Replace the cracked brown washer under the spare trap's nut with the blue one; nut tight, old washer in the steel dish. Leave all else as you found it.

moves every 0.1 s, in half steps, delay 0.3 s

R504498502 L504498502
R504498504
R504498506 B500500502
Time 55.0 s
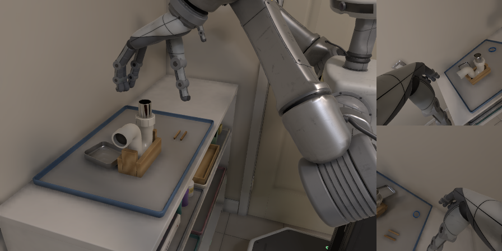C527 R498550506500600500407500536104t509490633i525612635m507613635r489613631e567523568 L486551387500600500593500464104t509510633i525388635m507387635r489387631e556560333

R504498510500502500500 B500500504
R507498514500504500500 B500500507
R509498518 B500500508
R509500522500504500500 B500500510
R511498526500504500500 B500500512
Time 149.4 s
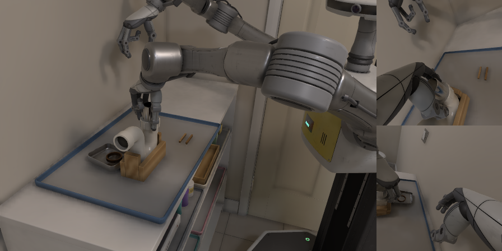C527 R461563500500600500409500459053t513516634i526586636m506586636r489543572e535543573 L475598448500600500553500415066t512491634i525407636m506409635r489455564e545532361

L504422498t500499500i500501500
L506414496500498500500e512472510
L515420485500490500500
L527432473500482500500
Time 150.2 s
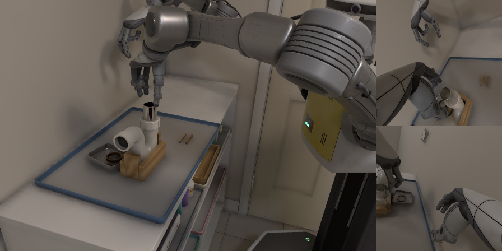C527 R461563500500600499409500459053t513516634i526586636m506586636r489543572e535543573 L478576444500600500561500420065t512490634i526408636m507408635r489456571e554522358

L552456446498462500500e567466473
L550458450500464500500e563474475
L542466456500470500500
L531474467498478500500
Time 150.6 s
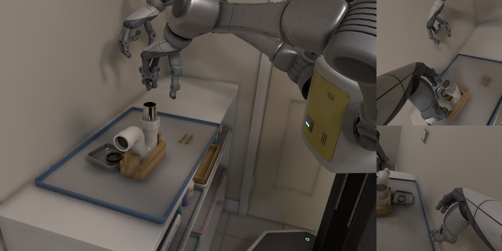C527 R461563500500600500409500459053t513516634i526586636m506586636r489543572e535543573 L488567433500600500579500438065t512490634i526408636m507408635r489456571e569514350

L517486483498488498500
L508494496
hold
L502498500500500500500
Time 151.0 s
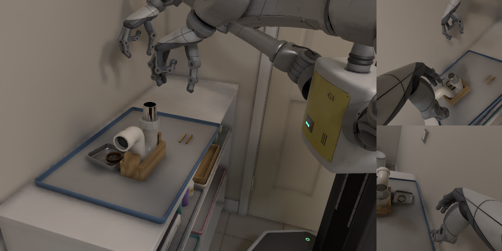C527 R461563499500600500409500459053t513516634i526586636m506586636r489543572e535544573 L495561425499600500589501455065t512490634i526408636m507408635r489456571e578512346

hold
hold
hold
hold
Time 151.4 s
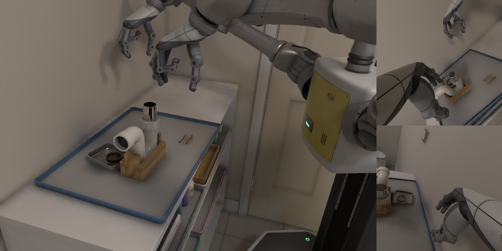C527 R461563500500600500409500459053t513516634i526586636m506586636r489543572e535544573 L495561425500600500590500456065t512490634i526408636m507408635r489456571e578512346

hold
hold
hold
hold
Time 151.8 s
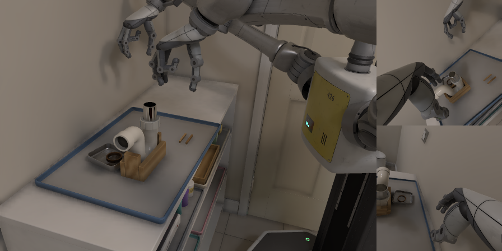C527 R461563500500600500409500459053t513516634i526586636m506586636r489543572e535544573 L495561425500600500590500456065t512490634i526408636m507408635r489456571e578512346

hold
hold
hold
hold
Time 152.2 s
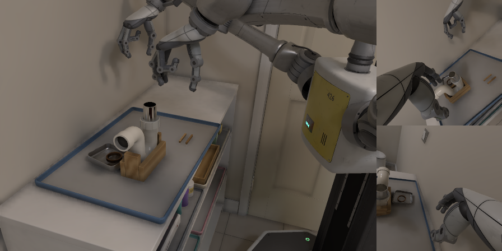C527 R461563500500600500409500459053t513516634i526586636m506586636r489543572e535544573 L495561425500600500590500456065t512490634i526408636m507408635r489456571e578512346

done
